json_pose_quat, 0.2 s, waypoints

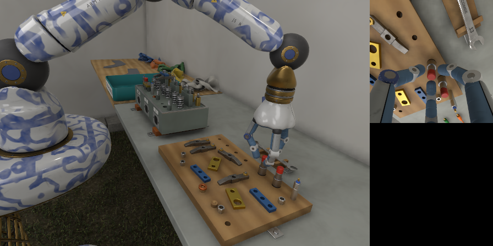R 566 -229 52, 0 0 -100, 49 -87 0, 25, tips 0 -20 146, 18 10 146, -18 10 146. Base. Camera 163 -577 354, 41 82 -41, 90 -43 4
{"arm": {"position": [0.566, -0.229, 0.052], "rotation": [0.002, -0.968, -0.251, 0.000], "gripper": 0.025, "thumb": [0.000, -0.020, 0.146], "index": [0.018, 0.010, 0.146], "middle": [-0.018, 0.010, 0.146]}, "base": [0.000, 0.000, 0.000]}

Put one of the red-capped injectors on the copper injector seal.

{"arm": {"rotation": [0.001, -0.968, -0.251, -0.001], "gripper": 0.020, "thumb": [0.000, -0.015, 0.146], "index": [0.014, 0.008, 0.146], "middle": [-0.014, 0.008, 0.146]}}
